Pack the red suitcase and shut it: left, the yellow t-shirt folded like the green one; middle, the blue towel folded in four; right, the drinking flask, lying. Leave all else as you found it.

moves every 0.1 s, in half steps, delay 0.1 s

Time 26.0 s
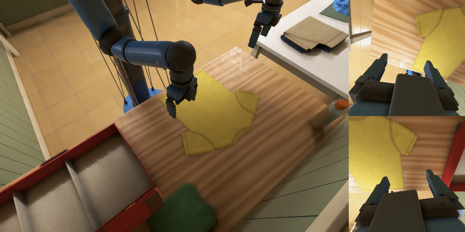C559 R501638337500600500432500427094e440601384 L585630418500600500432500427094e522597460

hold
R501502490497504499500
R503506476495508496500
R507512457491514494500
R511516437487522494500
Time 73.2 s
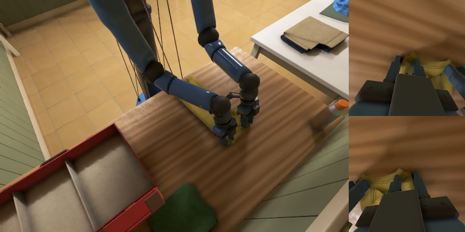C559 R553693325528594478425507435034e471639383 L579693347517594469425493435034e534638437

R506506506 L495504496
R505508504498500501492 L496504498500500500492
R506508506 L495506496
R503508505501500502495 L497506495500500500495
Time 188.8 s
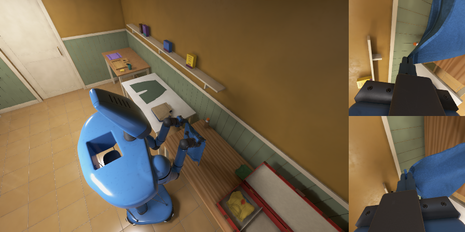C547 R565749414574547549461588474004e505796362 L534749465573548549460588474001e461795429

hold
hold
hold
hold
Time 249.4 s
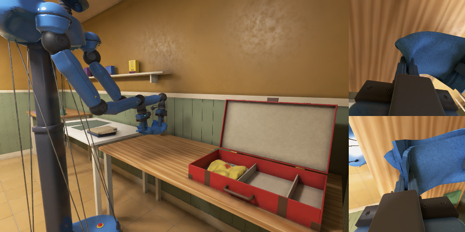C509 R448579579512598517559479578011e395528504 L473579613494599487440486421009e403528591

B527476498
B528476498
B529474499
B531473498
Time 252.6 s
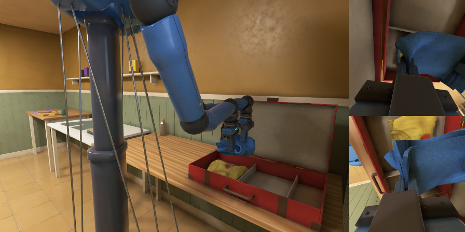C509 R576579475513598516562479576011e519528402 L603579507493599487436486424009e531528488

B524479498
B522480498
B521481499
B520482499
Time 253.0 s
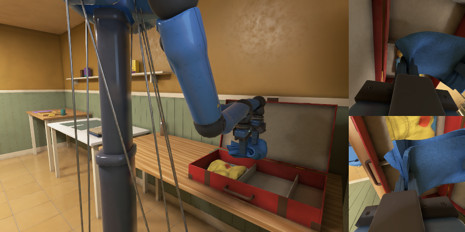C509 R589579463513598516563479575011e533528391 L616579496493599487436486425009e545528477

B518484499
B517486499
B515487499
B513488499
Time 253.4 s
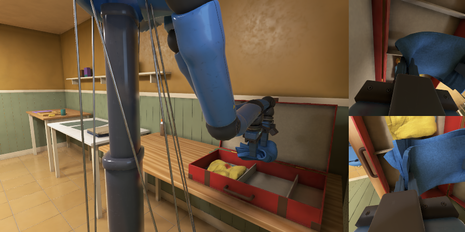C509 R597579456513598516563479575011e540528384 L624579488493599487436486425009e553528470

B511490500
B509492500
B508493499
B506495499
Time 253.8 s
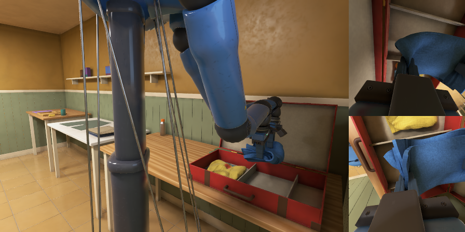C509 R601579452513598516563479575011e544528381 L629579484493599487436486425009e557528467

B504497500
hold
hold
hold
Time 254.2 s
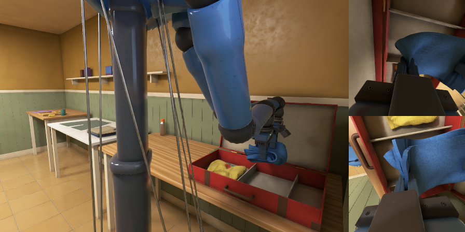C509 R603579451513598516563479575011e546528379 L631579483493599487436486425009e559528465

hold
hold
hold
R497502499 L498502501
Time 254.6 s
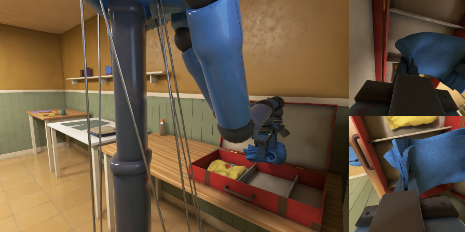C509 R603579451513598516563479575011e546528379 L630579483493599487436486425009e559528465

R492506501498500501500 L493506503503500497500
R484508504497502503500 L487508505504500494500
R481510506495504504500 L483510505504502494500
R479510506493504505500 L483512505506502493500
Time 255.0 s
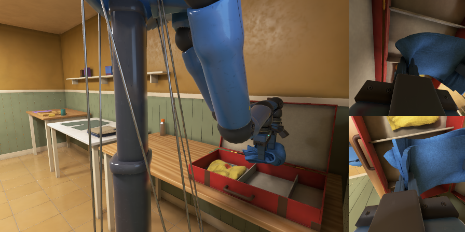C509 R602581451512598515563481575011e545528380 L629580483495599489435488425009e556529465

R480510504 L485512506506502493500
R486508502497502503500 L489510505504502494500
R490508502497502503500 L493508503
R494504500497502503500 L496502502503500497500
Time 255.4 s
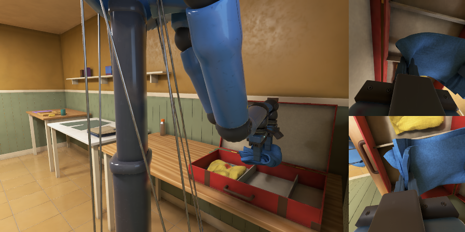C509 R598583453511599512565484575011e544527381 L625583485499600491434493425009e551532463

hold
L500500500
hold
hold
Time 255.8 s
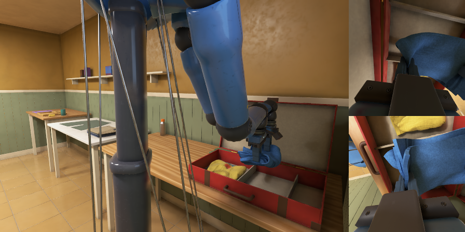C509 R597583453510599511565485575011e544527381 L625583485500600492434494425009e550533463

hold
R499502498 L500502500
R499512498e502512504 L500512500e500514500
R497528499e502528504 L500528500e500532500
R498542501e501538502 L501542502e500540500
R500550500e501538502 L501550502e497542499
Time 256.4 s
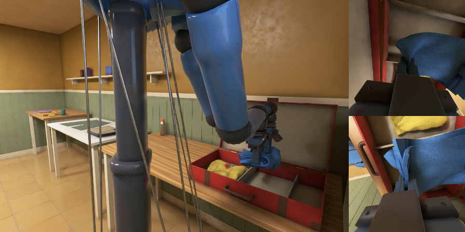C509 R597588453510599511565485575011e544533382 L625588485500600492434494425009e550538463

R499548498e501538502 L501548502e497540499
R499540498e501538502 L500540500e497540499
R499534498e502538504 L500534500e500540500
R499534498e502538504 L500534500e500540500
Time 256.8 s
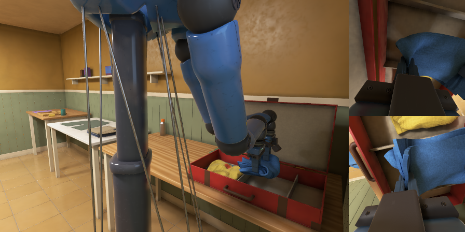C509 R597598453510599511565485575011e544539381 L625598485500600492434494425009e550545463

R497536499e501538502 L502536499e500540500
R498538501e501538502 L502538499e500540500
R500532500e502538504 L501532502e500540500
R499518498e501530502 L501518502e500532500
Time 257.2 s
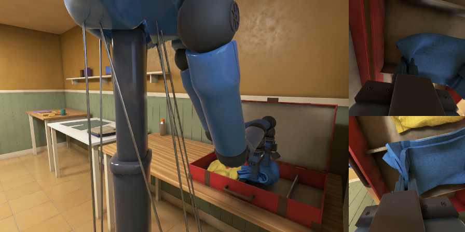C509 R597606453510599511565485575011e544548382 L625606484500600492434494425009e550554463

hold
hold
hold
hold
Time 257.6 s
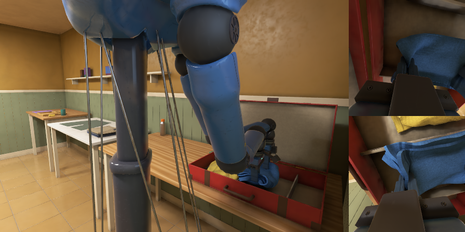C509 R597608453510599511565485575011e544552381 L625608485500600492434494425009e550558463

hold
hold
R503500497 L503500497
R505500491 L506500493
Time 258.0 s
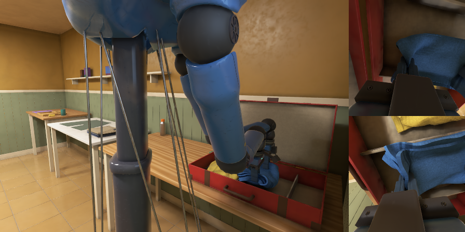C509 R597608453510599511565485575011e545552381 L625608484500600492434494425009e550558463

R508500488498502501500 L510498492
R512500487 L513500490
R513500488 L515500490501502497500
R511502489497502503500 L513500490
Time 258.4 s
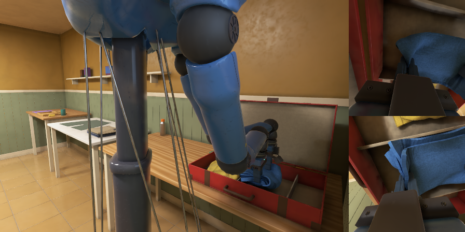C509 R600609450510599511565485574011e545552380 L628609482500600492434494425009e552557462

R509502490 L510502494
R507504491 L509504494
R505508491 L509508494
R503512492 L507512495
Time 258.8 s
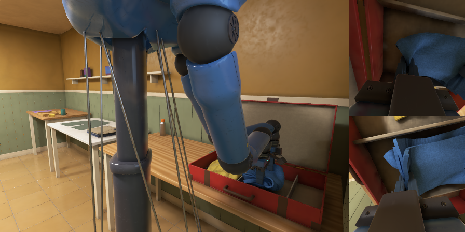C509 R602610449509599510566486574011e546552380 L630610480500600492434494425009e553556462

R502512495 L505512496
R501510497 L504508498
R501506497 L502504499
hold
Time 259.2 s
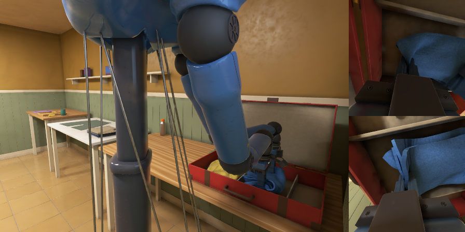C509 R602612448509599510566486574011e547552380 L630612480500600492434494425009e553556462

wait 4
L501500502
hold
R497502499 L501504502
R497508497 L500508500
